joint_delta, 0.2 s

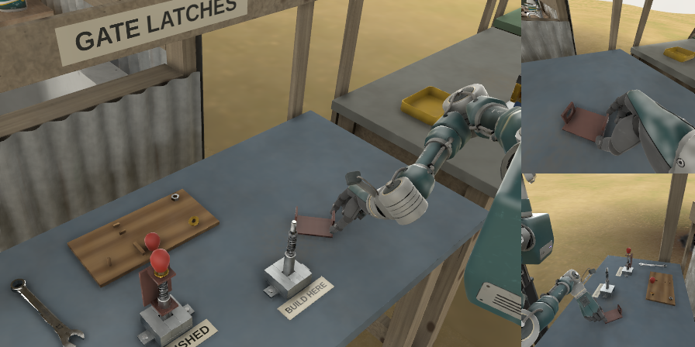R joints 56 55 -99 138 8 -103 160, 409 -165 32, 45 22 -86, 45 -90 0, 29, tips 15 16 124, 15 77 126, 7 44 74, -10 40 66, -21 40 59. Torso joints 726. Base. Camera 102 683 837, 41 -68 -61, -84 -55 5

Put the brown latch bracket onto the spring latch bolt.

R490498496490489508503499t500500500i500500500m500500500r500500500l500500500 B500500500
